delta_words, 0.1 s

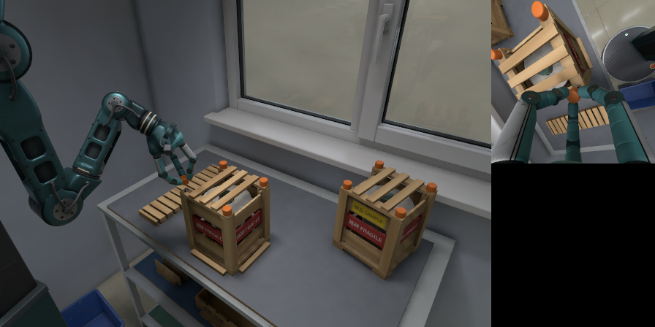R -187 495 733, 30 95 -4, -94 30 13, 18, tips 0 -16 152, 15 9 152, -16 9 152. Base. Camera 775, -2 53 85, 100 4 0

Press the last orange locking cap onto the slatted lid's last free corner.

R down 3 near 4 cw 1 close 15t500508496i491492495m510492494 B500500500
